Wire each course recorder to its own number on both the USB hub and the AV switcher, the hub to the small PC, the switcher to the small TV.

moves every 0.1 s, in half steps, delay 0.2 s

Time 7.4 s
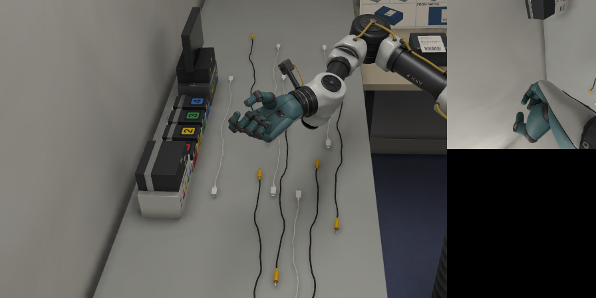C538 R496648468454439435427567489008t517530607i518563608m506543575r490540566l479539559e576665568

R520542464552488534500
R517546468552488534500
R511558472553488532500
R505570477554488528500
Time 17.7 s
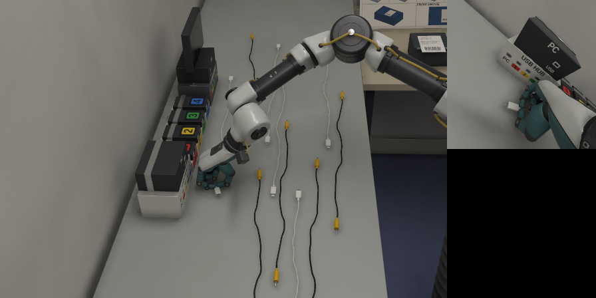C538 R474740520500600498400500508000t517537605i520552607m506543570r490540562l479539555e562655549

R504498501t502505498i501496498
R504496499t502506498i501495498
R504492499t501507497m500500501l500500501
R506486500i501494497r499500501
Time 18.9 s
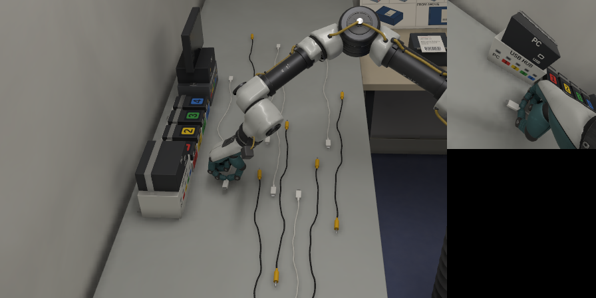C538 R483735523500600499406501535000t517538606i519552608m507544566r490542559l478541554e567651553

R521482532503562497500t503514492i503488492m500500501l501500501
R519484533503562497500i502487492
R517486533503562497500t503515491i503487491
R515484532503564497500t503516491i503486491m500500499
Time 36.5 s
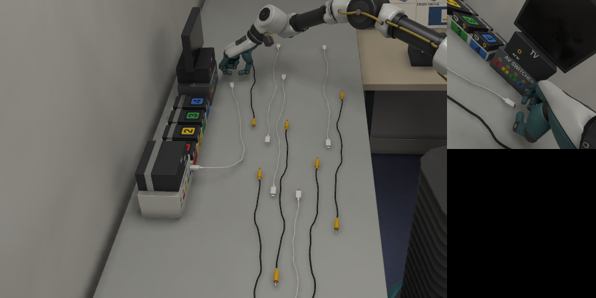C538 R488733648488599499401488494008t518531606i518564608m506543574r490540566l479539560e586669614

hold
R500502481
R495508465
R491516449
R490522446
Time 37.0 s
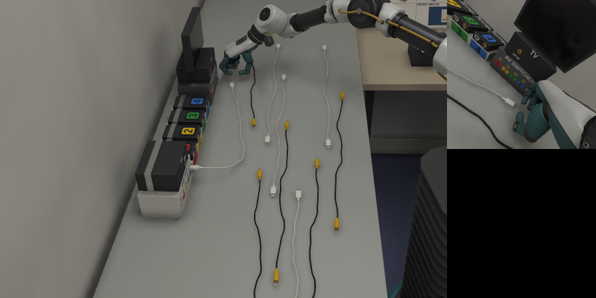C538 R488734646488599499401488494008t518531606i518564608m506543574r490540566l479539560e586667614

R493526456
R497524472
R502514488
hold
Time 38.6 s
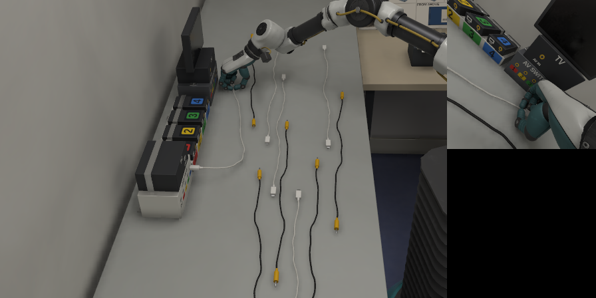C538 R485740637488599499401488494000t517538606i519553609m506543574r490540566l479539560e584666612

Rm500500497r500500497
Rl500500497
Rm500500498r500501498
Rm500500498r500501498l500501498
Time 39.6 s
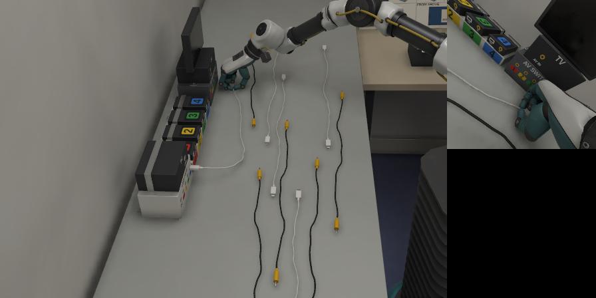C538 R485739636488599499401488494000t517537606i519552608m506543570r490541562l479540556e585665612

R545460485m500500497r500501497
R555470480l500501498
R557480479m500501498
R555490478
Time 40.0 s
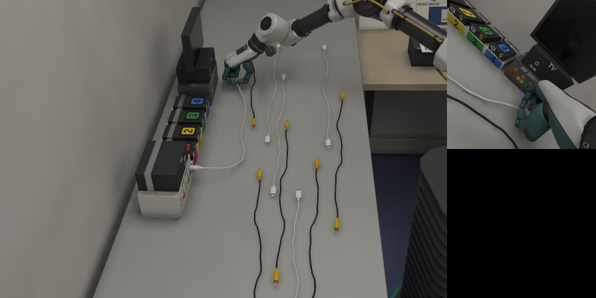C538 R492732634488599499401488494000t517537606i519552608m506543567r490542559l478541554e595659618

R553500479m500500501l501499501
R551508479r500500501
R550516481m500500502
R546526481r500499501l500500501
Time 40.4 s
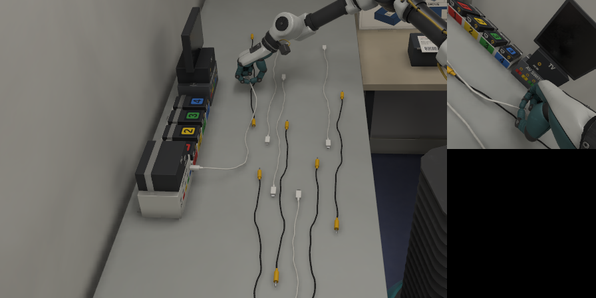C538 R501732631487599499401487494000t517537606i519552608m506544566r490542559l479541553e606659624

R534534486r500499501
R522530490m500500501l500500501
R513516494
Rm500500499r500501499l500500499
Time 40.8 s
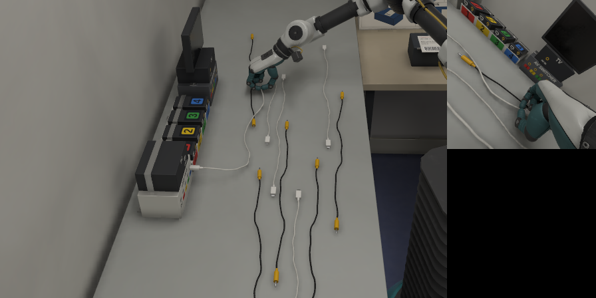C538 R508738628488599499401488494000t517537606i519552608m506544568r490541560l479540555e611663628

Rm500500498r499501498l500501498
hold
Rm500500498
Rt500501499i500499498m500500501r500500501l501499501
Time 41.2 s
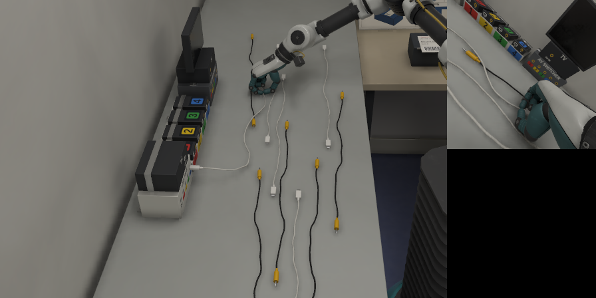C538 R509740628488599499401488494000t517537606i519552608m507544566r490542559l478541553e611664628

R503492497500502500500t500496500i499506499m500500502r501498503l501498503
R503490497t500493502i498511500m500500508r501498504l500499502
R503486497t500493501i498511500r500498504l501498503
R505482497r500500502l501499503
R504476499i500502500r500500502
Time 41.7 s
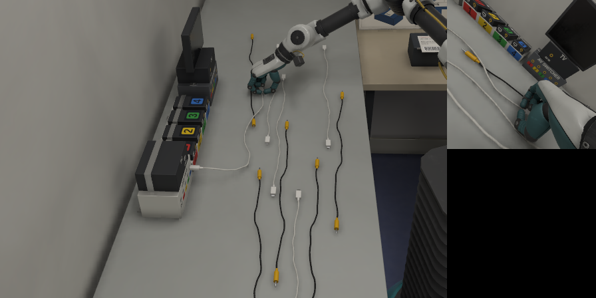C538 R509740628488599499401488495004t517533607i518560607m507544571r491540562l478539555e611663628

R505466497r500500502
R505462497l500500501
R505470497r500501501
Rl500501501
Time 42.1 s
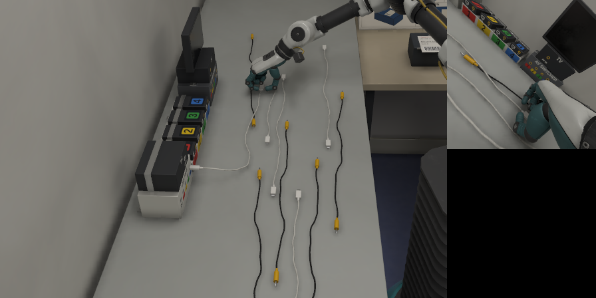C538 R509734628488599499401488495009t517530606i518564608m507544574r490539565l479538558e613662628

R503494497
hold
hold
R511492497500490500500
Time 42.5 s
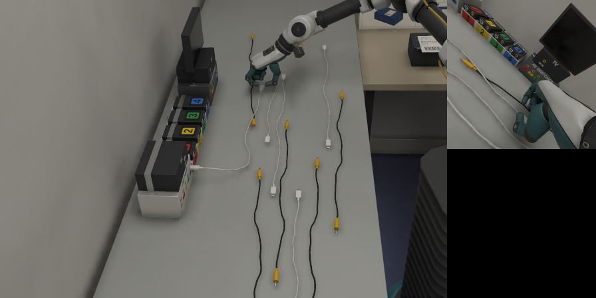C538 R509733628488599499401488495009t517530606i518564608m507544574r491540566l479539559e613661628

R521488500500478500500
R528486503500466500500
R530488503501458498500
R532490504501452498500
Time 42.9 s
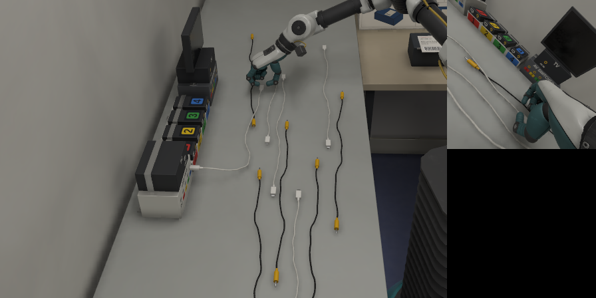C538 R511732628488599498402488486009t517530606i518564608m507544574r491540566l479539559e616664630

R534494505501448498500
R536494505501442498500
R536492505503438499500
R536492505503436499500
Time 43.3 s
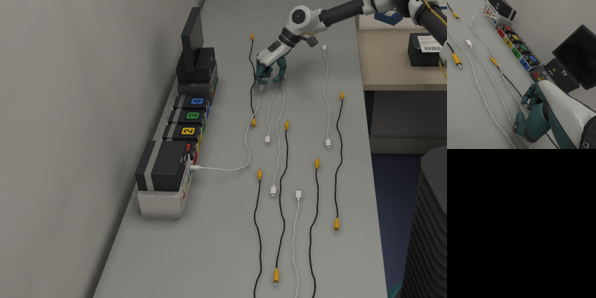C538 R518731629492599494414490449009t517530606i518564608m507544574r491540566l479539559e616666630

R538494506503436497500
R537496508503436497500
R538496506503434497500
R536496505503434499500
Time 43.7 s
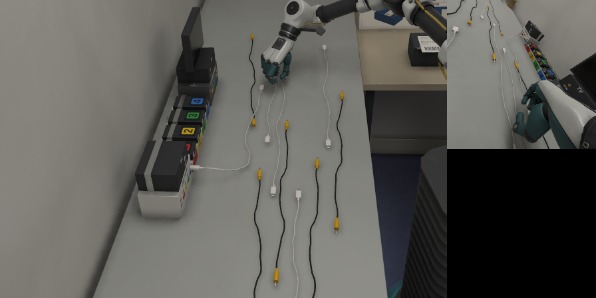C538 R524731631495600493439492421009t517530606i518564608m507544574r491540566l479539559e608664627

R537496503503434499500
R539496504503436499500
R539498504503436499500
R538498506503436499500
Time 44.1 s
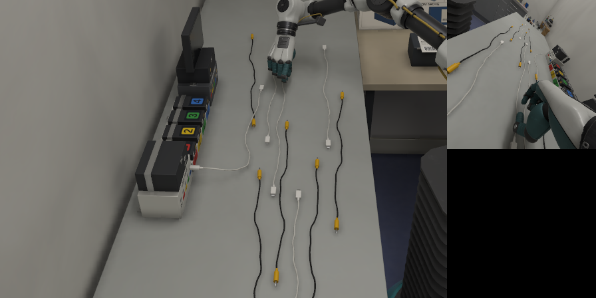C538 R531731633499600494485494401009t517530606i518564608m507544574r491540566l479539559e598666622

R538498506504436499500
R539498504504436499500
R539498504504436499500
R539498504504436499500
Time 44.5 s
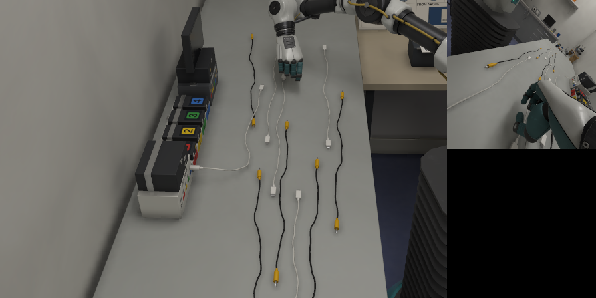C538 R538731634501600496529496404009t517530606i518564608m507544574r491540566l479539559e592668618

R539498504504434499500
R539498504502436501500
R536500505502436501500
R538502506502436501500
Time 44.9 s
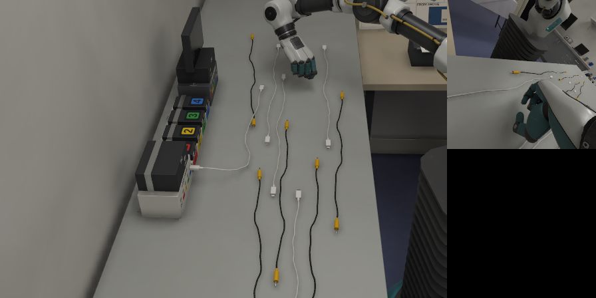C538 R545731636502600499568498426009t517530606i518564608m507544574r491540566l479539559e591664617

R536502505504438501500
R532502504501446503500
R525502502501458503500
R515502500502476501500
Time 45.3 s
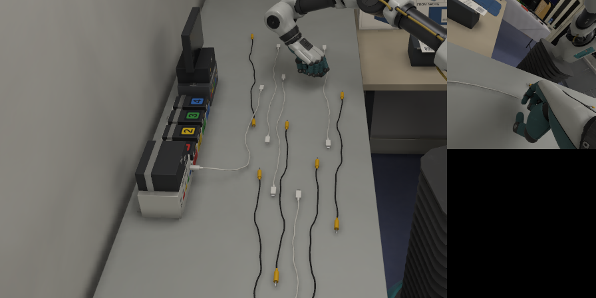C538 R552733637500600501592500461009t517530606i518564608m507544574r491540566l479539559e595658618

hold
hold
hold
hold
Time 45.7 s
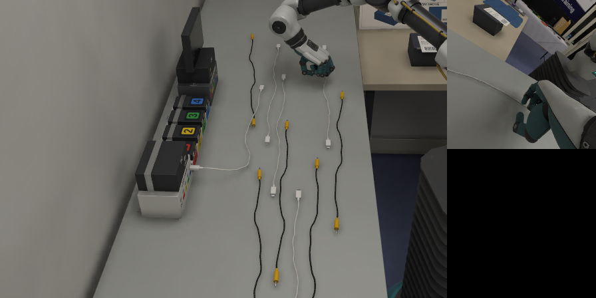C538 R553733638500600502596501471009t517530606i518564608m507544574r491540566l479539559e596657618

B500498504
B499490516
R503496499 B499480533
B499469550
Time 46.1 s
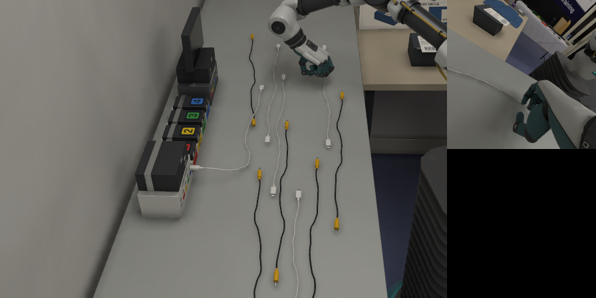C538 R550733636500600502596501474009t517530606i518564608m507544574r491540566l479539559e594657618

B500462562
B500458569
B500458570
B500462564
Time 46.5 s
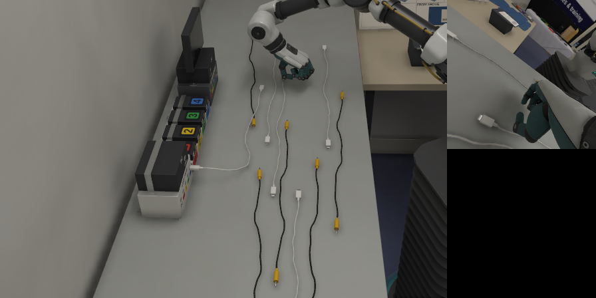C538 R530734633500600502599500488009t517530606i518564608m507544574r491540566l479539559e576657621

B500468554
R506494496500500500500 B499477539
B499487521
hold
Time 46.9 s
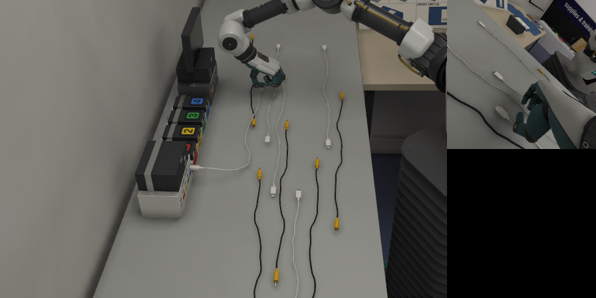C538 R511734625500600502600500504009t517530606i518564608m507544574r491540566l479539559e558657620

hold
hold
hold
hold
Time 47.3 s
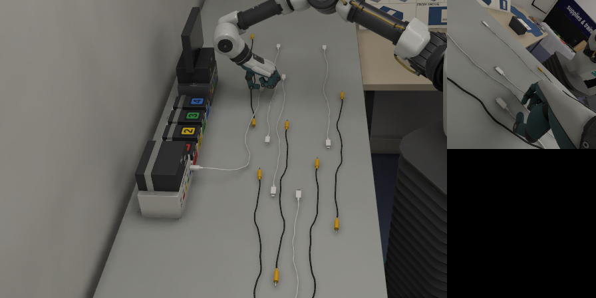C538 R510733624500600502600500505009t517530606i518564608m507544574r491540566l479539559e557657620

hold
hold
hold
hold
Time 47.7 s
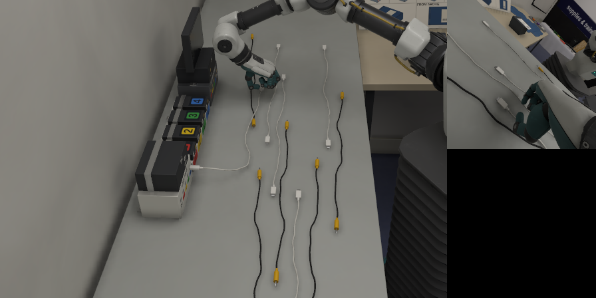C538 R510733624500600502600500505009t517530606i518564608m507544574r491540566l479539559e557657620

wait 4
R503498499
hold
hold
hold
R500500506500508500500
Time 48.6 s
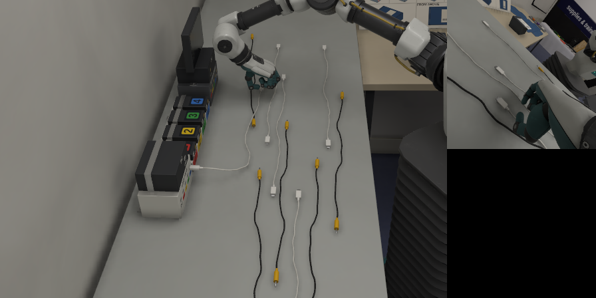C538 R510734624500600502600500505009t517530606i518564608m507544574r491540566l479539559e557657620

R496504511500518500500
R494514519500526500500
R491520520500530500500
R494526517500524500500
R497524510500516500500
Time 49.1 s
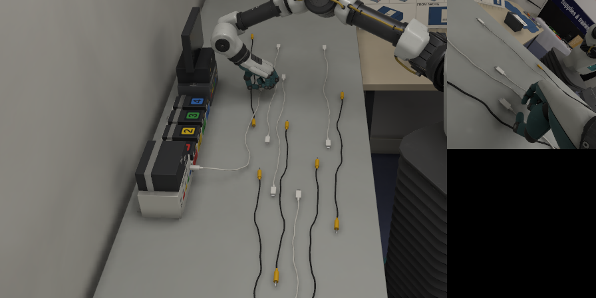C538 R508736627500600502600500493009t517530606i518564608m507544574r491540566l479539559e555662620

R503514503
hold
hold
Rt500505500i500495500
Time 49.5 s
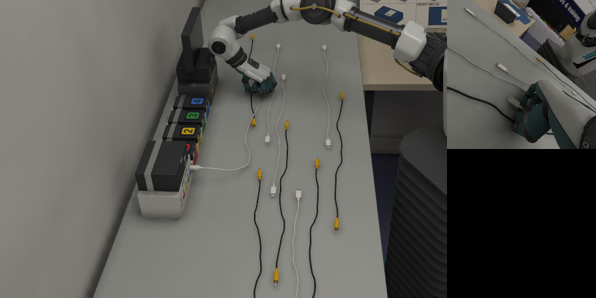C538 R507740629501600502599499483009t517530606i518564607m507544574r491540566l479539559e554665620

R503496499
Ri500495500
Ri500495500
Rt500502500i500495500
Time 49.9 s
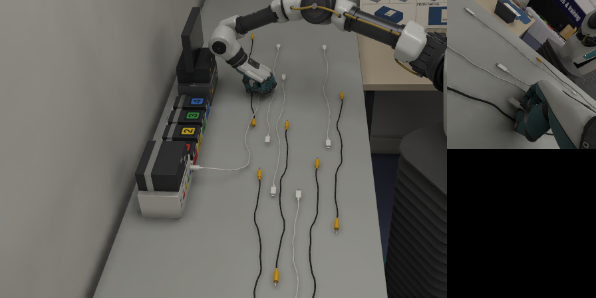C538 R507740629501600502599500483003t517534606i518559608m507544574r491540566l479539559e554665619

Rt500502500i500495500
Rt500503500i500495500
Rt500503500i500495500
Rt500503500i500501500
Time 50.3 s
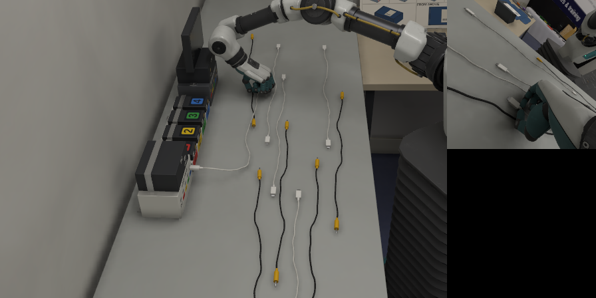C538 R507740629501600502599500483000t517536607i519554608m507544574r491540566l479539559e554665619

Rt501504498i501496498
Rt501504497i501495497m500500498r499500498l500500498
Rm500500497r499500497
Rm500500497l500500498
